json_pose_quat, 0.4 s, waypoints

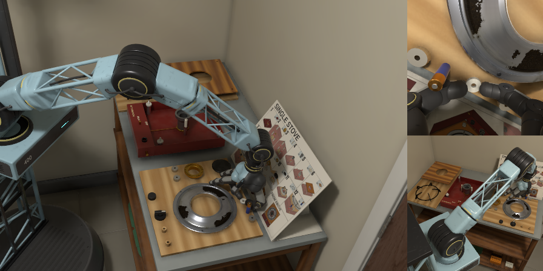R 826 238 19, -6 2 -100, -94 35 7, 16, tips 0 -23 158, 30 123 158, 0 16 161, -30 123 158. Base. Camera 999 -851 1247, -23 72 -65, 93 37 8
{"arm": {"position": [0.826, 0.238, 0.019], "rotation": [0.019, 0.572, -0.820, -0.027], "gripper": 0.016, "thumb": [0.000, -0.023, 0.158], "index": [0.030, 0.123, 0.158], "middle": [0.000, 0.016, 0.161], "ring": [-0.030, 0.123, 0.158]}, "base": [0.000, 0.000, 0.000]}

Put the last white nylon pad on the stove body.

{"arm": {"position": [0.826, 0.238, 0.026], "gripper": 0.001, "thumb": [0.000, -0.022, 0.158], "index": [0.030, 0.111, 0.167], "middle": [0.000, 0.013, 0.159], "ring": [-0.030, 0.111, 0.167]}}
